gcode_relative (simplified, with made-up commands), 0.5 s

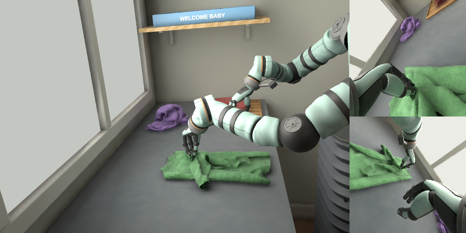R 445 -131 892, 1 0 -100, 91 42 1, 22, tips 13 22 104, 18 57 106, 3 56 105. L 605 33 825, 0 1 -100, -77 64 1, 0, tips 12 -31 106, 17 -42 105, 5 -42 105. Base. Camera 438 987 1290, 21 -92 -32, -98 -19 -9

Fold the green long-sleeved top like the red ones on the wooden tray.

T1 G91 G1 X0.0 Y0.0 Z0.0 A0.0 B0.0 C0.0 S22.4
T2 G91 G1 X-1.1 Y-3.4 Z-5.8
